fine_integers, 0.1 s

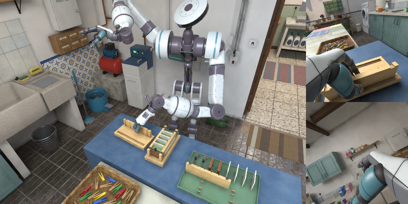R 473 -581 668, 68 -67 -30, -55 -73 39, 119, tips 21 -14 152, 30 130 154, 6 130 155. L 585 -245 76, -9 -35 -93, -96 28 -1, 25, tips 21 -35 153, 29 -80 154, 6 -81 154. Base. Camera 1494 212 1024, -76 -28 -58, -31 95 -5
47280,-58061,66815,20651,-3713,12744,11900,2129,-1356,15192,2995,12957,15361,573,13025,15452,58494,-24467,7623,17040,-22714,3277,2541,2083,-3475,15287,2938,-8023,15409,594,-8090,15407,0,0,0

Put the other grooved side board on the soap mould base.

47287,-58063,66813,20650,-3712,12744,11900,2124,-1353,15192,2996,12954,15362,572,13023,15453,58494,-24467,8123,17041,-22713,3277,2407,2087,-3572,15278,2937,-8003,15462,596,-8106,15463,4,-2,-1
